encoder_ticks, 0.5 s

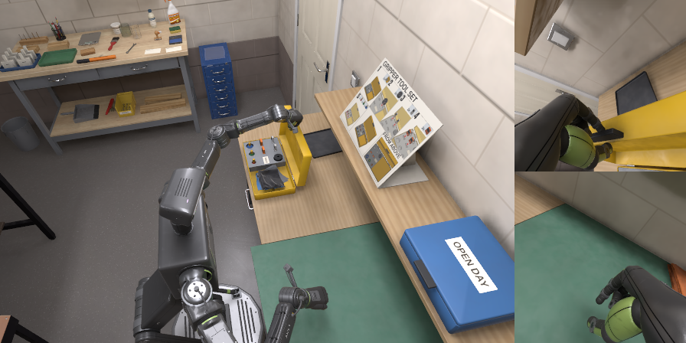R joints 82 70 -88 129 55 -61 71, 440 -212 130, 0 21 -98, 100 1 0, 11, tips 15 28 124, 15 65 125, 6 43 74, -10 40 66, -21 39 60. L joints 102 65 -87 68 55 -71 23, 574 599 282, -1 34 -94, -91 -40 -13, 6, tips 15 -32 125, 15 -62 125, 6 -44 74, -10 -40 66, -22 -39 60. Torso joints 394. Base. Camera 207 -699 1397, 8 68 -73, 98 -18 -6
2978,2842,1048,3515,2672,1359,2854,11,15,28,124,15,65,125,6,43,74,-10,40,66,-21,39,60,3208,2785,1057,2818,2672,1238,2314,6,15,-32,125,15,-62,125,6,-44,74,-10,-40,66,-22,-39,60,394,0,0,2048

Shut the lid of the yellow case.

2978,2841,1048,3514,2672,1359,2854,11,15,28,124,15,65,125,6,43,74,-10,40,66,-21,39,60,3197,2905,1075,2997,2631,1229,2419,6,15,-32,125,15,-62,125,6,-44,74,-10,-40,66,-22,-39,59,394,0,0,2048
